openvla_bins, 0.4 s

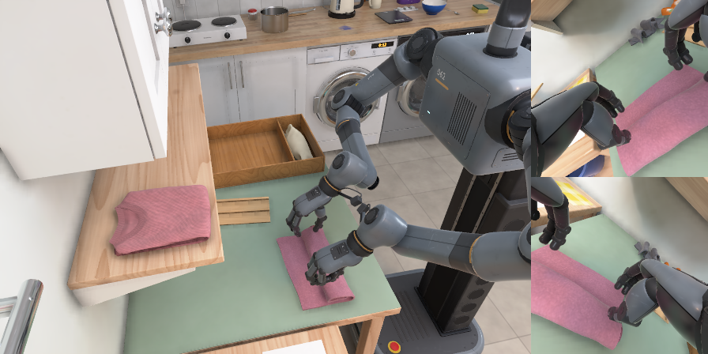R 119 150 1068, 1 79 61, -98 12 -13, 35, tips 17 21 123, 26 73 125, 6 73 124, -13 40 67. L 155 251 945, 1 74 67, 98 -13 13, 36, tips 16 -21 123, 26 -73 125, 6 -73 124, -13 -40 67. Base. Camera 1699, -5 -77 -64

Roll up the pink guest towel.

144 127 131 118 95 168 95 128 128 128 128 128 128 128 128 128 128 128 128 144 128 131 118 94 167 95 128 128 128 128 128 128 128 128 128 128 128 128 128 128 128
